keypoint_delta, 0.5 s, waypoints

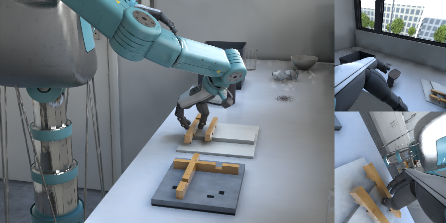R 73 433 1255, 10 92 39, -97 0 24, 22, tips 15 28 125, 21 65 126, 4 65 125. L -30 229 1641, 30 63 -71, -92 1 -38, 96, tips 15 12 123, 21 -106 124, 4 -106 125. Base. Camera 472, 0 30 95, 100 0 0

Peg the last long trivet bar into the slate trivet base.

R500499500479501505521501494t500506499i500493499m501491500 B500500500
